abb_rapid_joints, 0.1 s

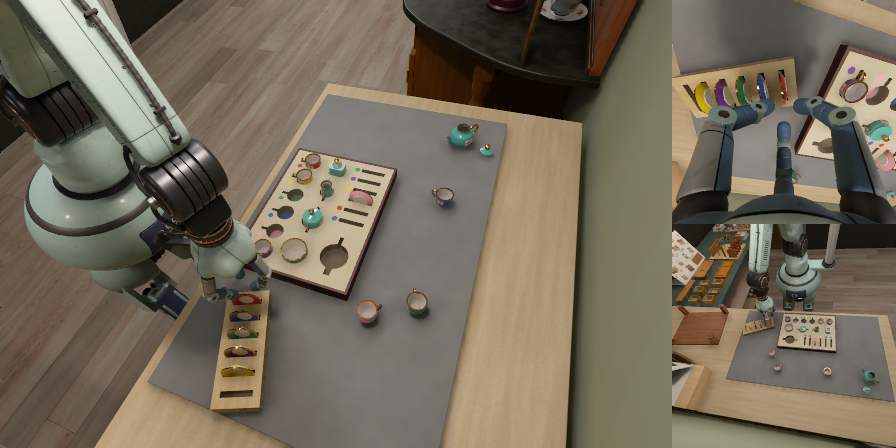R joints 18 17 125 4 32 -95, 354 -125 106, -1 -1 -100, 28 96 -1, 26, tips 0 -21 146, 18 11 147, -18 10 147. Torso joints 280. Base. Camera 660 -344 682, -28 53 -80, 93 36 -8
MoveAbsJ [18.4,16.9,124.5,3.5,31.9,-95.1], vmax, fine, tool0;
g_MoveTo 25.9;
Set_thumb [0.0,-20.9,146.5];
Set_index [18.1,10.7,146.5];
Set_middle [-18.1,10.4,146.6];
Set_torso [280.4];
Set_base [0.0,0.0,0.0];

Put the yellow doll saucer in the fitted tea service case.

MoveAbsJ [24.4,20.7,117.9,2.8,34.0,-119.9], vmax, fine, tool0;
g_MoveTo 18.2;
Set_thumb [0.0,-18.8,146.3];
Set_index [14.1,7.7,144.5];
Set_middle [-13.1,7.4,144.6];
